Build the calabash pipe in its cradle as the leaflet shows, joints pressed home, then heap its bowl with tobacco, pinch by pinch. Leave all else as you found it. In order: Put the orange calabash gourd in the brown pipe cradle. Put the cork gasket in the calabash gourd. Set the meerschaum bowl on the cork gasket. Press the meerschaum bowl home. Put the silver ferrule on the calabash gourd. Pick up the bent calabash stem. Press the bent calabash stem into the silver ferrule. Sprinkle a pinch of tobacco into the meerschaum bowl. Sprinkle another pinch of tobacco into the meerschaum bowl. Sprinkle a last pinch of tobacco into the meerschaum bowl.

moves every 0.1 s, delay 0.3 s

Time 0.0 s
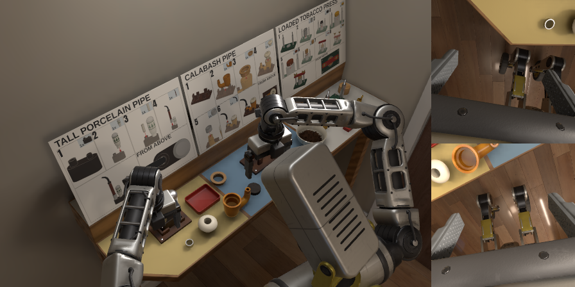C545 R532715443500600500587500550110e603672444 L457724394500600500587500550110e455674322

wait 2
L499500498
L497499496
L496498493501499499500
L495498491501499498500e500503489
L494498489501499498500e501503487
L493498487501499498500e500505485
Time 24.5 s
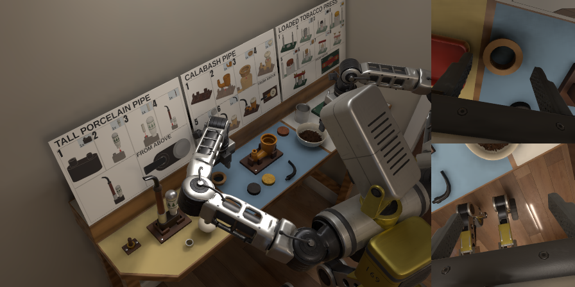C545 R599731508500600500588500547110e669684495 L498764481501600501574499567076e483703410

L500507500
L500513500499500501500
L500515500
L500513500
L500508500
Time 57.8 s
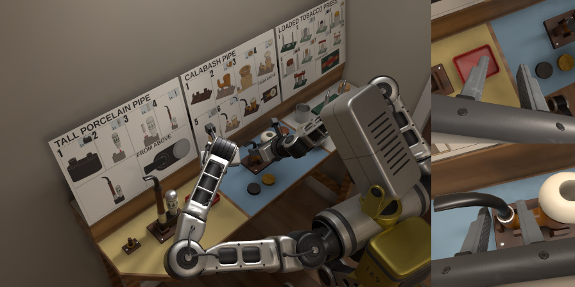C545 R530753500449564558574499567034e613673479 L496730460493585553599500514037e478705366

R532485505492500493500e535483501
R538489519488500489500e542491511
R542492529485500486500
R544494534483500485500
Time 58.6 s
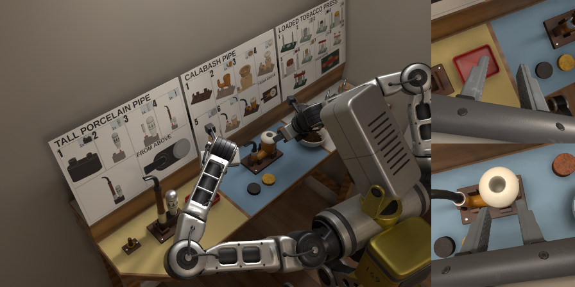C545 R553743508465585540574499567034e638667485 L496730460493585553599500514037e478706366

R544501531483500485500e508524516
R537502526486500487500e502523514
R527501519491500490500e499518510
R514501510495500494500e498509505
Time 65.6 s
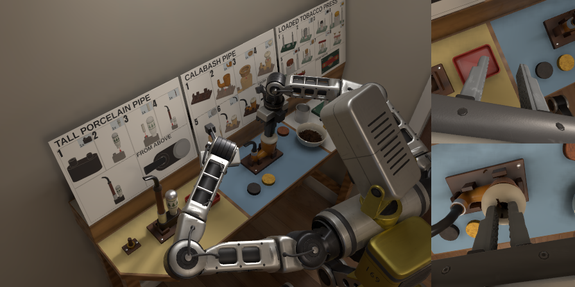C545 R544747513499600500574501567014e613691493 L496730460493585553599500514037e478706366

R500491500
R503483501
R513485505
R525494510e523489507
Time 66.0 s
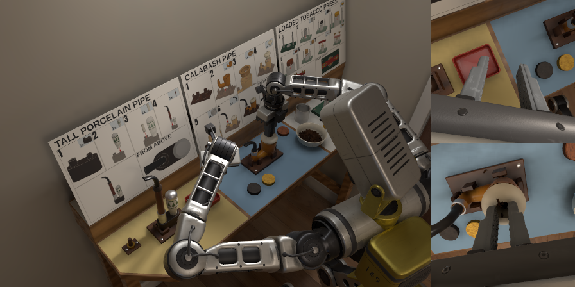C545 R544746513499600500574500567014e613691493 L496730460493585553599500514037e478706366

R537499515
R544501517
R547502518
R546501518
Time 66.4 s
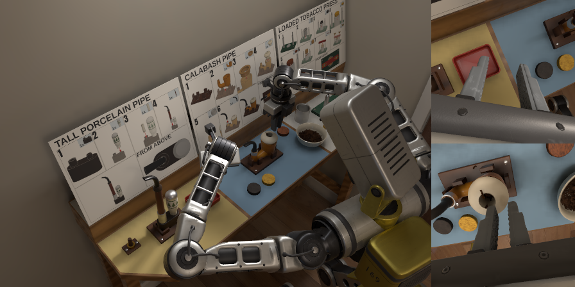C545 R551742516499600500574500568014e619688493 L496730460493585553599500514037e478706366

R546501518
R544501517e537500503
R536501514e529499501
R525500510
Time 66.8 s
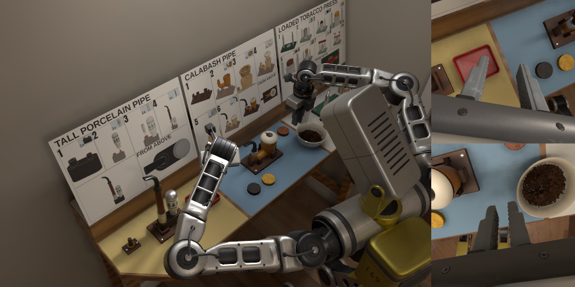C545 R571742523499600500574501568014e638686499 L496730460493585553599500514037e478706366

R514500505500500499500
hold
R500500500
hold
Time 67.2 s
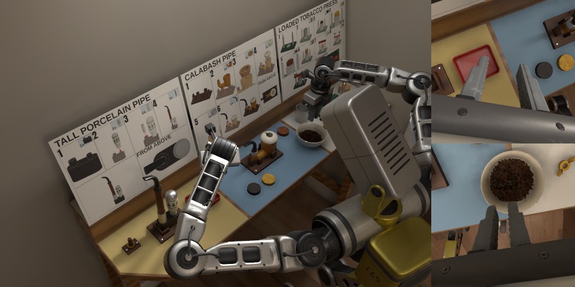C545 R585742529499600500574501567014e651686500 L496730460493585553599500514037e478705366

R500502500500500500504
R503512500
R506524499500500500508
R508536499
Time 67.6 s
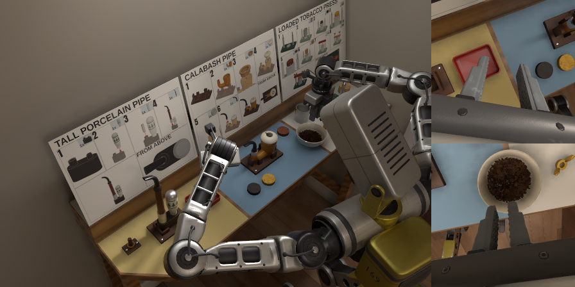C545 R585742529499600500574500568014e652686500 L496730460493585553599500514037e478705366

R509543499500500499500
R507544499e504515505
R504540499e501512504
R502531500
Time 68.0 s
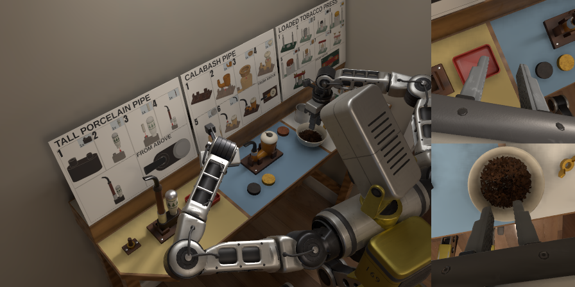C545 R588754528500600500574500568026e654690501 L496730460493585553599500514037e478705366

R501521500500500500503
R500511500
hold
hold
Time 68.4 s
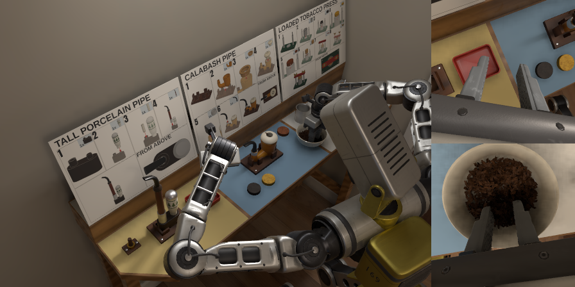C545 R590770528501600500574499568026e655696503 L496730460493585553599500514037e478705366

R500502500500500500479
hold
hold
hold
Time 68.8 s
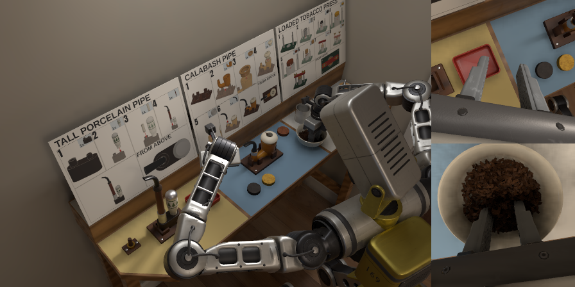C545 R590771528500600500574500568029e655697504 L496730460493585553599500514037e478705366

R500498500
R500490500
R499480500
R496469502
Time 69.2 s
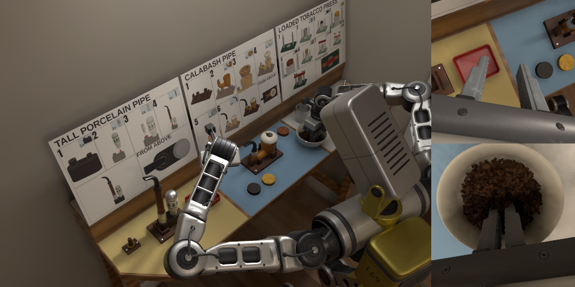C545 R590771528500600500574500568007e655698504 L496730460493585553599500514037e478706366

R492461504
R489456506
R488457506e486483494
R490465505e486485494
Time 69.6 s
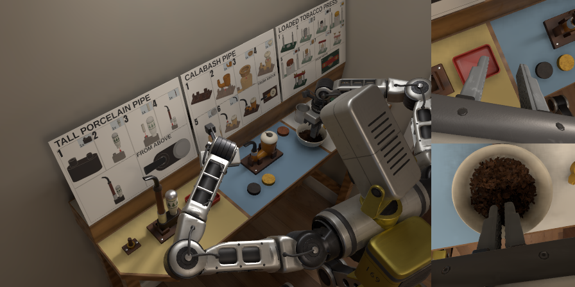C545 R589761529500600500574500568007e655695503 L496730460493585553599500514037e478706366

R493475503
R496487502
hold
hold
